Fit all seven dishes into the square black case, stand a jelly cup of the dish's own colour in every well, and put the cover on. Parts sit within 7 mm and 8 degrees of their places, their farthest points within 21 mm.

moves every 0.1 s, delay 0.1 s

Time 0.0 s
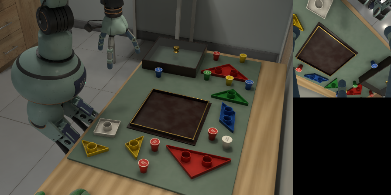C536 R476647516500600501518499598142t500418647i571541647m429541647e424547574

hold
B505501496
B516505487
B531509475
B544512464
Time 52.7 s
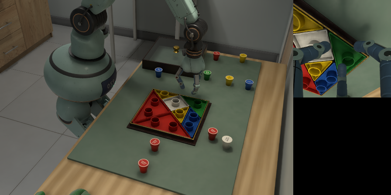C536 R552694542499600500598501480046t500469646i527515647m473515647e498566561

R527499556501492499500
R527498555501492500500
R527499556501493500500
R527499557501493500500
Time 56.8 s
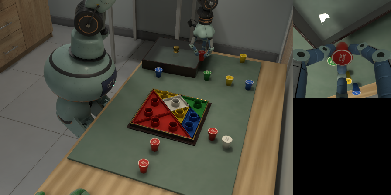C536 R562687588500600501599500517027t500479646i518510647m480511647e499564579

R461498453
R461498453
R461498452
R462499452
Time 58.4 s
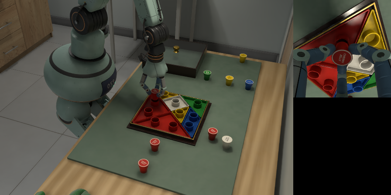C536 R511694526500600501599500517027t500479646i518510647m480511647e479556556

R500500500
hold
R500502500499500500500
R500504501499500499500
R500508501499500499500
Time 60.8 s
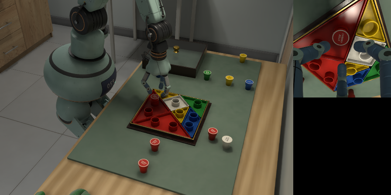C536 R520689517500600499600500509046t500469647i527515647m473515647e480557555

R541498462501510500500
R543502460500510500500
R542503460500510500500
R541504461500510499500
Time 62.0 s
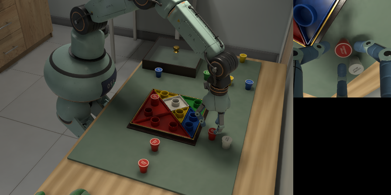C536 R564699477499600501597501474046t500469647i527515647m473515647e507595528

R501502500
hold
R500500500
R500501500t500505500i495497500m505497500
R500506500
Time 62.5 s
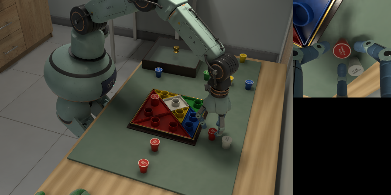C536 R564699477500600501596501473046t500469647i527515647m473515647e507596528

R500510501t500505500i495497500m505497500
R500511500t500505500i495497500m505497500
R500509500t500505500i495497500m505497500
R500506500t500502500i495497500m505497500
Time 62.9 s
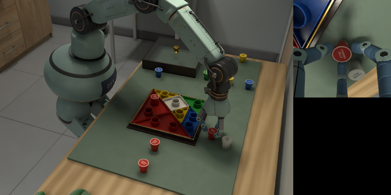C536 R564703477500600501596501473033t500475647i521512647m479512647e508598527

Rt500499500i500500499m505497500
Rt500503499i496498498m504498498
Rt500507497i492495496m508496496
Rt500506498i493496497m506497496
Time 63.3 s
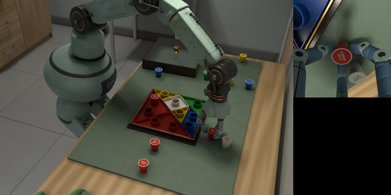C536 R564704477500600501596501474029t500476647i520511647m481511647e508598527

hold
R500499500
R499493501
R495486502i493497498
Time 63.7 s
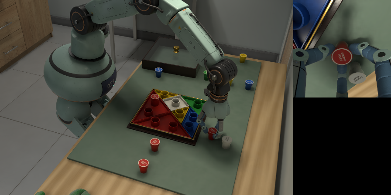C536 R564703477500600501596501474028t500477646i519511646m482511646e508597527

R482478505i493497497
R467473509m506496498
R452475514t500505498i492496496
R443481517500500500500t500506498m508496497
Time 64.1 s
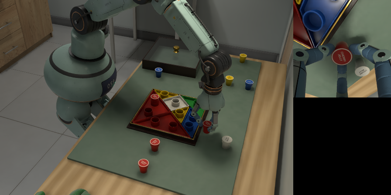C536 R551693481500600501596500473028t500477646i518511646m481510646e499582532

R443491518i492495497
R450500516
R468508510
R484512505
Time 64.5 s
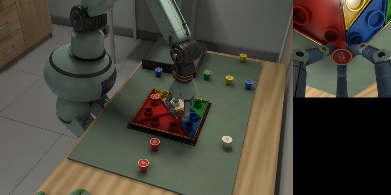C536 R531692487501600500596499473027t500477646i518511646m481510646e489571537

R494509501
hold
R500500500
hold
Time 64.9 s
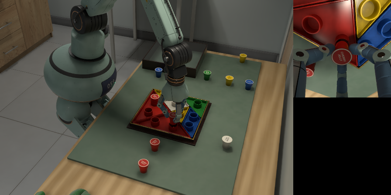C536 R528694488500600501596500473027t500477646i518511646m481510646e489571536

hold
R501502499
R500504499501500500500
R500507499
R500510500501500499500
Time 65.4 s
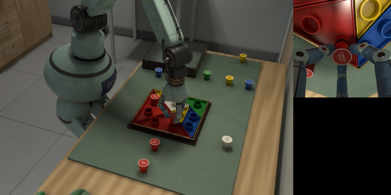C536 R529696487500600502596500473027t500477646i518511646m481510646e490572535

R500511500
R500511500
R500509500
R500506500
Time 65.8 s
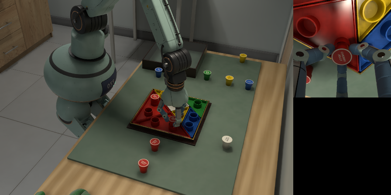C536 R529700487501600502596500473027t500477646i518511646m481510646e491575533

R500503500
hold
hold
Rt500503499i496497498m504498499
R500499500t500501500i499500500m501500500
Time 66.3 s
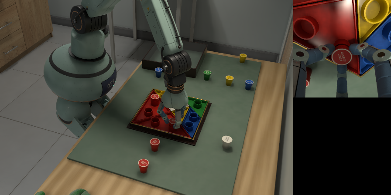C536 R529702487501600502596500473028t500477646i518511646m481511646e492575533

R500498500t500498500i502501500m498501500
R500498500t500496500i504502500m496502500
R500494500t500492500i508504500m492504500
R500489500t500492500i507504500m493504500
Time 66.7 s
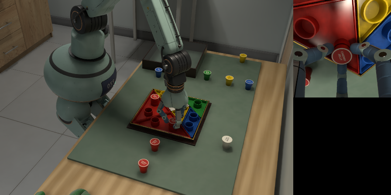C536 R529700487501600502596500473036t500473647i522513647m477513647e491574533

R501480503t500496500m496503500
R504474508500499500500i502501500
R511476522500497500500
R518483536500495501500
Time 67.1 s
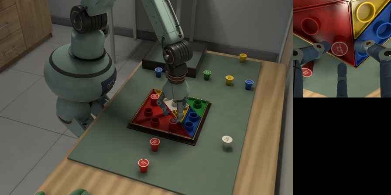C536 R531691492501600502597499475046t500469647i527516647m473515647e489569539

R523491547500493501500
R526497551500493500500
R527501552500493500500
R526503553500492500500
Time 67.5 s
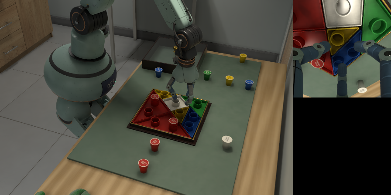C536 R543689516500600501599500487046t500469647i527516647m473515647e491565550

R527503554500492500500
R526502553500493500500
R526502552501493499500
R527503553501492499500
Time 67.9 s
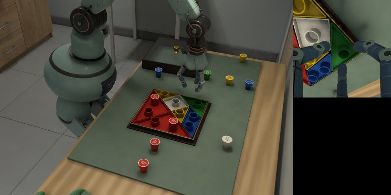C536 R552690537500600500600500497046t500469647i527516647m473515647e496565559

R527503552500492500500
R527503553500493500500
R526504553501493500500
R525506552501492500500
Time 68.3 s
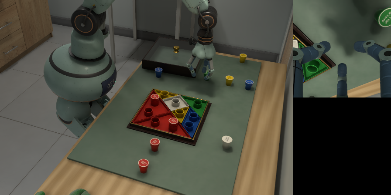C536 R565691563499600500599501510046t500469647i527516647m473515647e502568568

R523511547500493500500
R519516538500495500500
R512517524501497499500
R506514511
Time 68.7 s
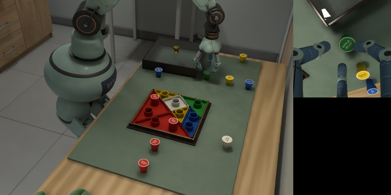C536 R572698577499600500599501517046t500469647i527516647m473515647e510574575

R502508503
hold
hold
hold
hold
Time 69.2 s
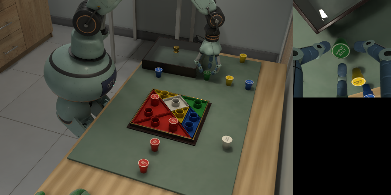C536 R572699577500600500599500516046t500469647i527516647m473515647e511575575

R499505499t500505500i495497500m505497500
R499510499
R500511499500499500500t500505500m505497500
R500509499t500505500i495497500m505497500
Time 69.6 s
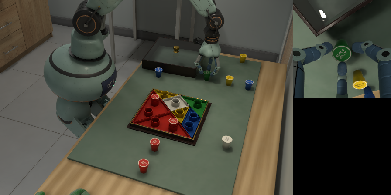C536 R572703577500600500599500517035t500474647i522513647m478513647e512576575

R500506500t500505500i495497500m505497500
Rt500505500i495497500m505497500
Rt500501500i499499500m501499500
Rt500503498i495497497m505497497
Rt500507497i491495495m510495495
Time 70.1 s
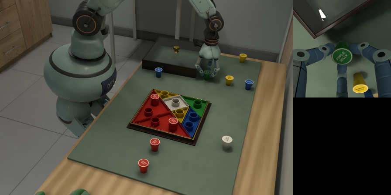C536 R572704577500600500598500517029t500477647i520511647m481511647e513577575

hold
R500499500i492496497
R499495498t500506498
R498489495m508495496
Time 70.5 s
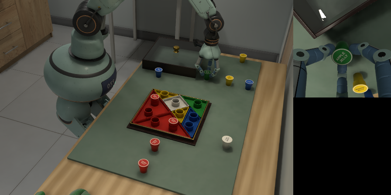C536 R572703576500600500598500517027t500478646i519511646m482511646e512577574

R495484484
R491482471
R487483458
R483486449
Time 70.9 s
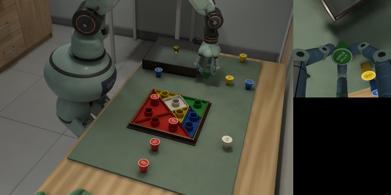C536 R568696565500600501598500517027t500478646i519511646m482511646e507572569

R482488446
R482490446
R483491444
R483494446
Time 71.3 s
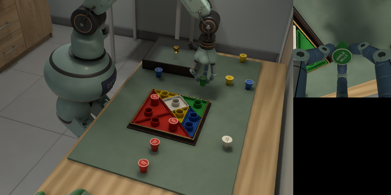C536 R560691538500600501598500517027t500478646i519511646m482511646e501569560

R484499450
R486504458
R492508474
R497510488
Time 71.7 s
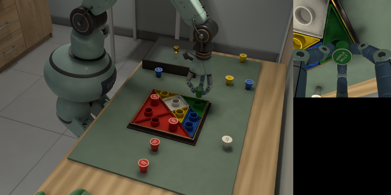C536 R555693523500600501599500517027t500478646i519511646m482511646e499570552

R499507496
hold
R500500500
hold
hold
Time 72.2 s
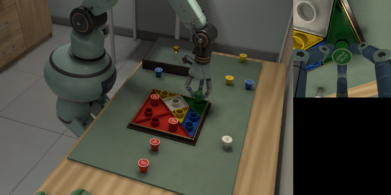C536 R555694522500600501599500517027t500478646i519511646m482511646e500571552

R500502500500500501500
R500504499500500502500
R501507499
R500510500
R499512500
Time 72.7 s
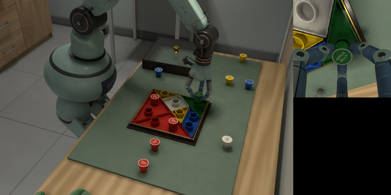C536 R555697522498600501598502517027t500478646i519511646m482511646e502573551

R500511500
R500508500
R500506500
hold
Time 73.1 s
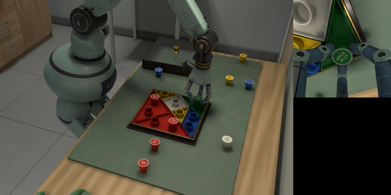C536 R555701522498600501598502517027t500478646i519511646m482511646e504575550

R500501500
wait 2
R500499500t500503499i496497499m504498499
Rt500501500i499500500m501500500
R500499500t500498500i502501500m498501500
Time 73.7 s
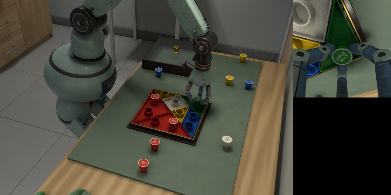C536 R555701522498600501598502517029t500478647i520511647m481511647e504575550

R500498500t500496500i503502500m496502500
R500494500t500491499i507504499m492504499
R500489500t500492500m493504500
R498480498t500496500
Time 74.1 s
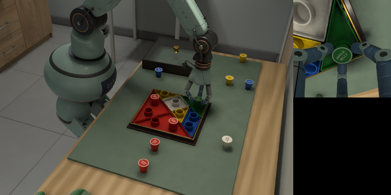C536 R555699522498600501598502517040t500471646i524514646m476514646e503574550

R494473493i502501500m498501500
R485477480
R476484467
R469492458
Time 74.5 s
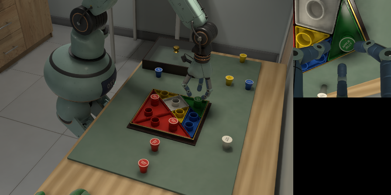C536 R549689514498600501598501517046t500469646i527515646m473515646e496569549

R465498454
R464502452
R465503453
R464503452499500500500
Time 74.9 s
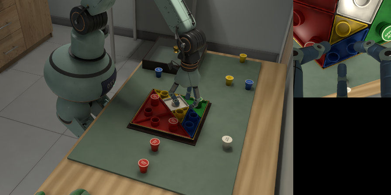C536 R534689494499600501598501517046t500469646i527515646m473515646e490569540

R464504452
R464506452
R465507453
R468512458500500499500
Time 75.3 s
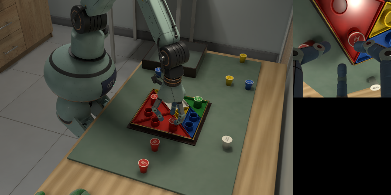C536 R521691475499600501599501517046t500469646i527515646m473515646e485573529

R474516466
R484517478
R493514490
R498508497
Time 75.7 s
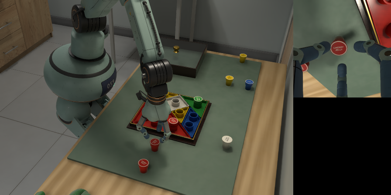C536 R512698463500600502599499517046t500469646i527515646m473515646e483579521

R500503500
hold
hold
R500505500t500504500i496498500m504498500
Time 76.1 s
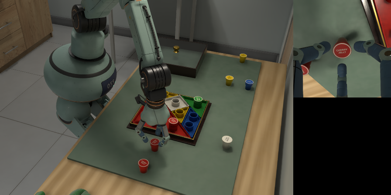C536 R511699462500600501599500517046t500469646i527515646m473515646e483579521

R500511501
R500512501t500504500
R500509500499501500500t500504500i496498500m504498500
R500505500t500504500m504498500
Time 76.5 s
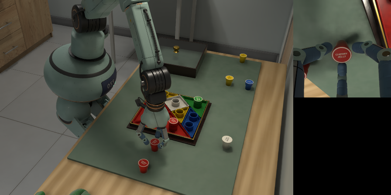C536 R511703462500600501599500517038t500474646i523514646m477514646e484581520

R500502500500500500500t500504500i497498500m504498500
R500500500t500504500i496498500m504498500
Rt500504500m504497500
Rt500501500i500499500m501499500
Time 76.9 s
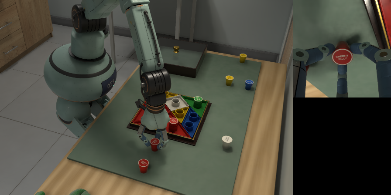C536 R511704462500600500599500517030t500478647i520512647m480512647e484581520

Rt500503499i496497498m505497498
Rt500506497i492495496m509495496
R500496502m508495496
R500490506t500507497i491496497m509495496
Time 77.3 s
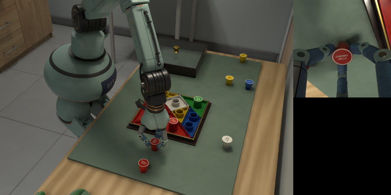C536 R511703463500600500599500517028t500478646i519511646m481511647e484581520

R501485517
R501482529
R501481543
R501483550
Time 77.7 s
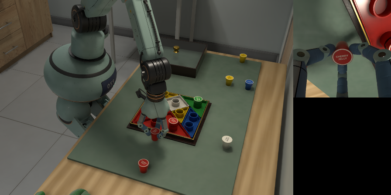C536 R512696474500600500599500517027t500479646i519511646m482511646e483572529

R501487550
R501493544
R501501529
R501506515
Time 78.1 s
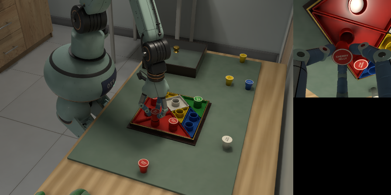C536 R512693493500600500599500517027t500479646i519511646m482511646e481564540

R500505505
R500502502
hold
hold
R500502499
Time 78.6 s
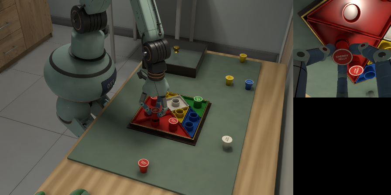C536 R512694494500600500599500517027t500479646i519511646m482511646e482564540

R500504499
R500507500
R500510500499500500500
R500511500
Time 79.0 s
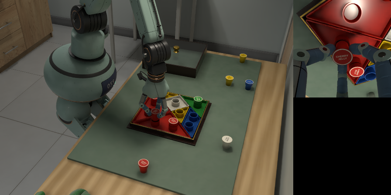C536 R512697494500600500599500517027t500479646i519511646m482511646e483565539

R500511500
R500509500i492495497m508494497
R500506500
R500503500
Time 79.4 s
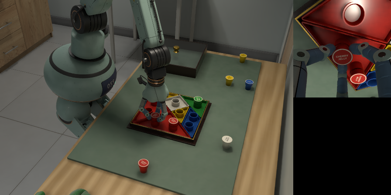C536 R512701494500600500599500517027t500479646i519511646m481511647e485567537

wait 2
Rt500505498i494497497m506496497
R500499500t500502499i498499499m502499499
Rt500499500i501501500m499501500
R500498500t500497500i503501500m497502500
